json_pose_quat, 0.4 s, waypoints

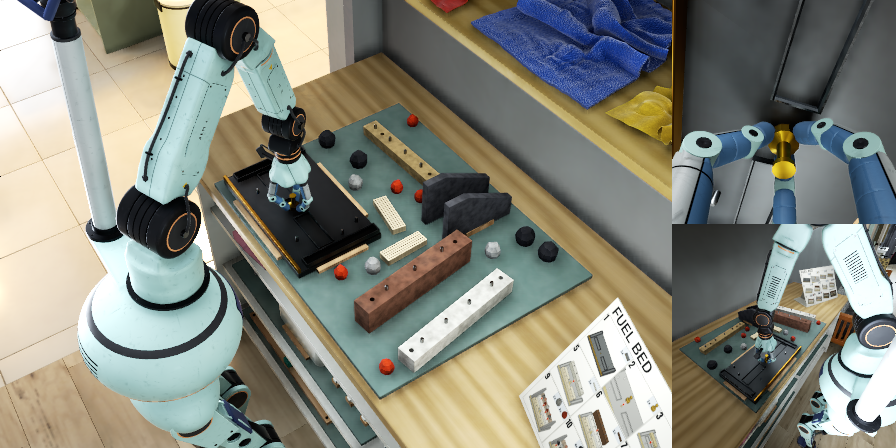R 338 143 44, 0 0 -100, 98 -22 0, 18, tips 0 -17 146, 15 9 146, -14 9 146. Base. Camera -273 -1142 1436, 34 61 -72, 85 -53 -5
{"arm": {"position": [0.338, 0.143, 0.044], "rotation": [0.002, 0.780, 0.625, 0.000], "gripper": 0.018, "thumb": [0.000, -0.017, 0.146], "index": [0.015, 0.009, 0.146], "middle": [-0.014, 0.009, 0.146]}, "base": [0.000, 0.000, 0.000]}

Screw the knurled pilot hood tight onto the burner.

{"arm": {"position": [0.338, 0.143, 0.046], "rotation": [0.002, 0.970, 0.244, -0.001], "gripper": 0.003, "thumb": [0.000, 0.006, 0.132], "index": [-0.012, -0.007, 0.125], "middle": [0.011, -0.009, 0.126]}, "base": [0.000, 0.000, 0.001]}
